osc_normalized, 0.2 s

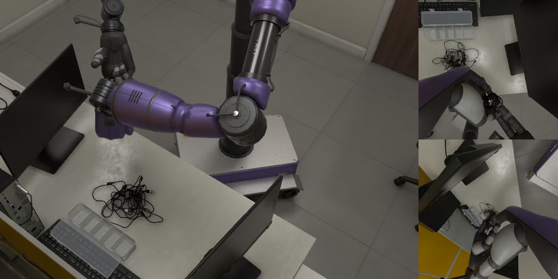R 634 295 1124, 17 98 14, -9 16 -98, 168, tips 26 -19 216, 41 182 218, 11 184 219, -17 71 115, -37 68 105. L 617 314 1016, -12 -87 -47, -16 -45 88, 38, tips 27 -49 217, 41 -113 218, 11 -114 218, -17 -71 113, -37 -69 102. Camera 471 1529 2286, -12 -62 -78, -98 17 2

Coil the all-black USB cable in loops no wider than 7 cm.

[0.000, 0.000, 0.000, 0.000, 0.000, 0.000, -1.00, 0.000, 0.000, 0.000, 0.000, 0.012, -0.006, 0.000, 0.000, 0.000, 0.000, 0.000, 0.000, 0.000, 0.000, 0.000, 0.000, 0.000, 0.000, 0.000, 0.000, 0.000, 0.59, -0.005, 0.030, 0.004, 0.005, -0.020, 0.003, 0.000, -0.018, 0.003, 0.000, 0.005, 0.009, 0.000, 0.004, 0.009]
